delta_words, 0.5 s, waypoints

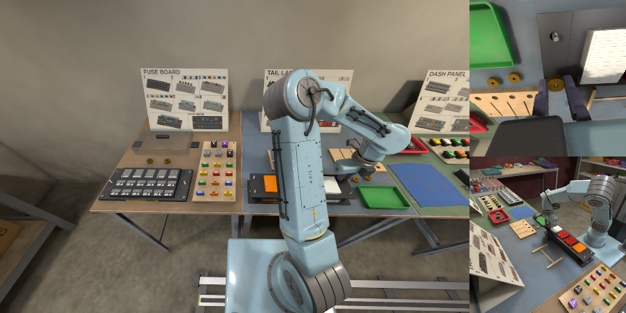R 420 503 340, 0 100 1, -99 0 -14, 23. Base. Camera 575, 0 76 66, 100 0 0

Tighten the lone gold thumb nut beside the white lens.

R left 4 near 10 cw 62 close 9 B500500500
